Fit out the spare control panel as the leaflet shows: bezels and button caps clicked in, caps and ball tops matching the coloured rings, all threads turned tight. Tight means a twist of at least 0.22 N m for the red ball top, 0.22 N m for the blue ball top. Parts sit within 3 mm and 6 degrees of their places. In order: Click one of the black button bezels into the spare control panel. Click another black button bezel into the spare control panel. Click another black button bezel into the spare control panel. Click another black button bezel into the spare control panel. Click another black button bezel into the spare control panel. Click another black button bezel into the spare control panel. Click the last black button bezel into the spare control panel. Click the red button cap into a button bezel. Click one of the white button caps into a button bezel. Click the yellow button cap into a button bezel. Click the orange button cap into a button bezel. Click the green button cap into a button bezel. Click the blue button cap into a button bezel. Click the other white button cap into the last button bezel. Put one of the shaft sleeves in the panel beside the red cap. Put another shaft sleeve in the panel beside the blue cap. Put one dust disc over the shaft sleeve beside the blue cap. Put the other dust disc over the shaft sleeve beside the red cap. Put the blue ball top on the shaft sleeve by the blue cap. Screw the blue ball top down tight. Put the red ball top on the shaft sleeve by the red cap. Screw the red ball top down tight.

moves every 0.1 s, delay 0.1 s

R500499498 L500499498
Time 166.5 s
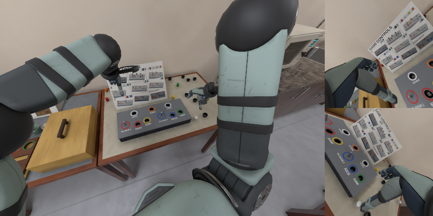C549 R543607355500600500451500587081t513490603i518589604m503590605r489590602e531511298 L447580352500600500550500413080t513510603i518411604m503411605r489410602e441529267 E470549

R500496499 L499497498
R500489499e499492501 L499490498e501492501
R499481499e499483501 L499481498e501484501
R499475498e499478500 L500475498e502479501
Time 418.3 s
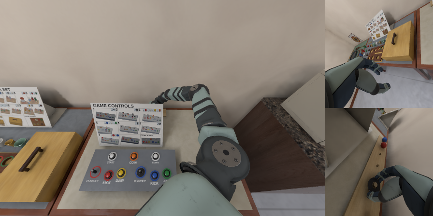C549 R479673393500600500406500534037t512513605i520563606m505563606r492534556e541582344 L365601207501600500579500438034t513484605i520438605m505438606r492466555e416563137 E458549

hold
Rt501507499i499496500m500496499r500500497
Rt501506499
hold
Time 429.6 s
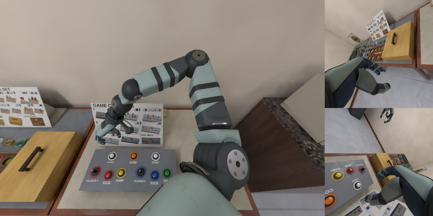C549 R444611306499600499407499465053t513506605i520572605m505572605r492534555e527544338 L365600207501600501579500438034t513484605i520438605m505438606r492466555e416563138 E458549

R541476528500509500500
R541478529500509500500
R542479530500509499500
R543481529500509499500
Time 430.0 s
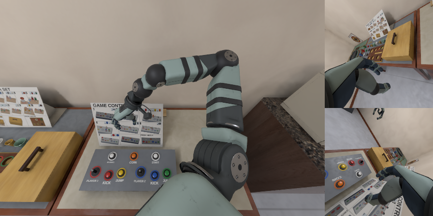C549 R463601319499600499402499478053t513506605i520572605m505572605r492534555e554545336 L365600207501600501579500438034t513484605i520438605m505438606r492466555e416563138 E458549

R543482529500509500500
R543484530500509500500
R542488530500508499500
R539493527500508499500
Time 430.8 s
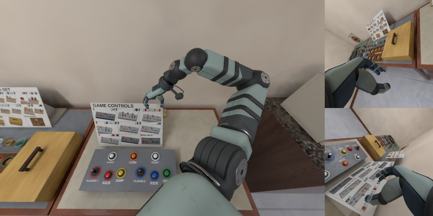C549 R490596338499600499400499498053t513506605i520572605m505572605r492534555e578558329 L365600207501600500579500438034t513484605i520438605m505438606r492466555e415563138 E458549

hold
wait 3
R501499499
R500499499
hold
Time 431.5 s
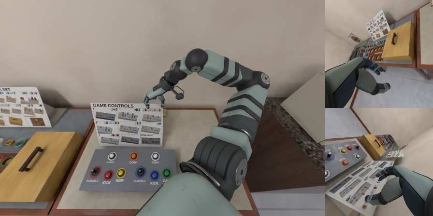C549 R490596338499600499400499498053t513506605i520572605m505572605r492534555e578558329 L365600207501600500579500438034t513484605i520438605m505438606r492466555e416563138 E458549

hold
hold
B500501498
B501502492
B502505483
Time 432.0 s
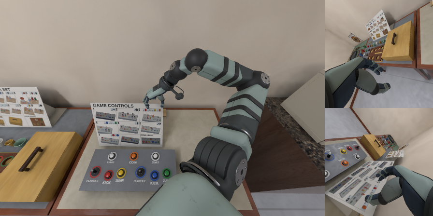C549 R490596338499600499400499498053t513506605i520572605m505572605r492534555e578558329 L365600207501600500579500438034t513484605i520438605m505438606r492466555e416563138 E458549

B502508473
B503511464
B504513455
B505515448
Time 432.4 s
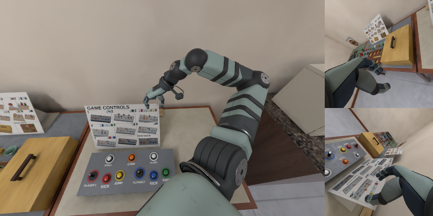C549 R490596338499600499400499498053t513506605i520572605m505572605r492534555e579558327 L365600207501600500579500438034t513484605i520438605m505438606r492466555e413563139 E458549

B506517440
B507518434
B507520429
B507521424
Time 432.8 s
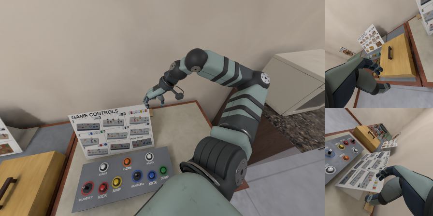C549 R490596338499600499400499498053t513506605i520572605m505572605r492534555e580558326 L365600208501600500579500438034t513484605i520438605m505438606r492466555e412563140 E458549

B508522421
B509523417
B509524416
B509524415
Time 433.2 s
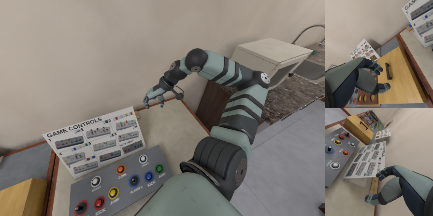C549 R489596338499600499400499498053t513506605i520572605m505572605r492534555e580558326 L365600208501600501579500438034t513484605i520438605m505438606r492466555e411563141 E458549

B509524416
B508523419
B508522421
B507521425
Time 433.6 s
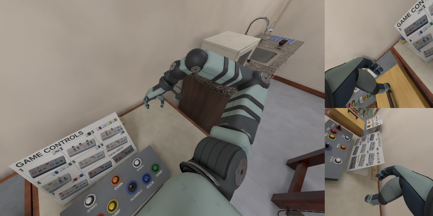C549 R490596338499600499400499498053t513506605i520572605m505572605r492534555e578558329 L365600208501600500579500438034t513484605i520438605m505438606r492466555e416563138 E458549

B507520429
B506518435
B506516443
B505514451
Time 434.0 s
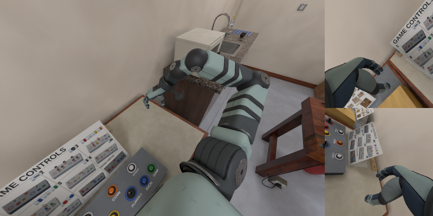C549 R490596338499600499400499498053t513506605i520572605m505572605r492534555e578558329 L365600208501600500579500438034t513484605i520438605m505438606r492466555e416563138 E458549

B504512458
B503510466
B502507476
B501504486
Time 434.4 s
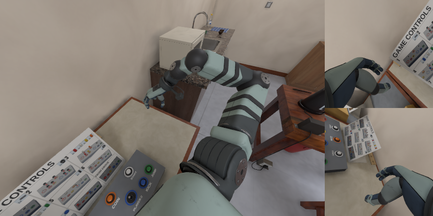C549 R490596338499600499400499498053t513506605i520572605m505572605r492534555e579558328 L365600207501600500579500438034t513484605i520438605m505438606r492466555e415563138 E458549

hold
hold
hold
hold
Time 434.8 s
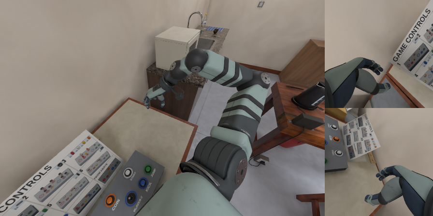C549 R490596338499600499400499498053t513506605i520572605m505572605r492534555e578558329 L365600207501600500579500438034t513484605i520438605m505438606r492466555e416563138 E458549

hold
E502500
E516500
E542500
E575500
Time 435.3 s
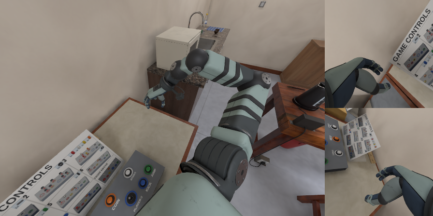C549 R491596338499600499400499500053t513506605i520572605m505572605r492534555e579558328 L365600209501600500578500437034t513484605i520438605m505438606r492466555e414563139 E459549

E606500
E632500
E650500
E657500
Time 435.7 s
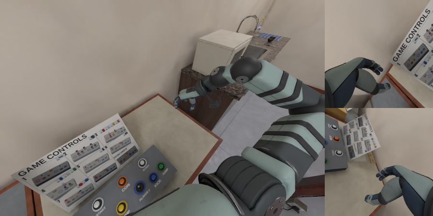C549 R540596330499600499410499545053t513506605i520572605m505572605r492534555e614558281 L369600272501600500541500409034t513484605i520438605m505438606r492466555e382563187 E486549

E653500
E640500
E617500
E587500
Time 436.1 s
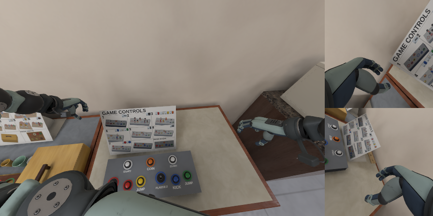C549 R591596286499600500455499589053t513506605i520572605m505572605r492534555e621558202 L419600341501600500479500402034t513484605i520438605m505438606r492466555e378563265 E522549

E552500
hold
hold
hold
